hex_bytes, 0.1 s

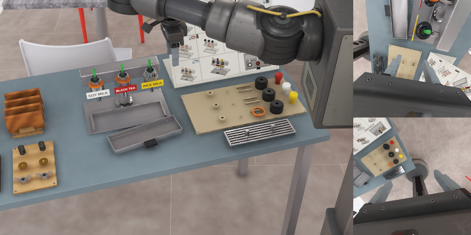R 475 684 1296, 0 100 0, 100 0 0, 110. L -38 898 1285, -1 100 0, -26 -1 97, 56. Base. Camera 1131, -2 67 74, 100 3 0

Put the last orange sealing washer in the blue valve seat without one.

80080080080080080000070C7A78928008008007D8800800800
